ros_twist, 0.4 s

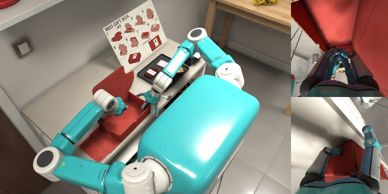R 368 -130 904, 31 22 -92, -2 97 23, 3, tips 0 -1 120, 73 0 123, 0 16 122, -74 0 123. L 394 14 1004, 13 -48 -87, 80 57 -19, 2, tips 0 7 125, 6 0 125, 0 -8 124, -6 0 125. Base. Camera -148 447 1901, 43 -48 -76, -76 -65 -2

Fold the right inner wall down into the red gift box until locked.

right_twist: {linear: {x: 0.000, y: 0.000, z: 0.000}, angular: {x: 0.00, y: 0.00, z: 0.00}}
right_gripper: {position: 0.000}
right_thumb: {thumb_x: 0.000, thumb_y: 0.026, thumb_z: -0.023}
right_index: {index_x: 0.005, index_y: 0.000, index_z: 0.000}
right_middle: {middle_x: 0.000, middle_y: -0.030, middle_z: -0.032}
right_ring: {ring_x: -0.004, ring_y: 0.000, ring_z: -0.004}
left_twist: {linear: {x: 0.064, y: -0.188, z: -0.003}, angular: {x: 0.02, y: 0.09, z: 0.25}}
left_gripper: {position: 0.000}
left_thumb: {thumb_x: 0.000, thumb_y: 0.000, thumb_z: 0.000}
left_index: {index_x: -0.003, index_y: 0.000, index_z: -0.003}
left_middle: {middle_x: 0.000, middle_y: 0.003, middle_z: -0.001}
left_ring: {ring_x: 0.000, ring_y: 0.000, ring_z: 0.000}
cmd_vel: {linear: {x: 0.000, y: 0.000}, angular: {z: 0.000}}
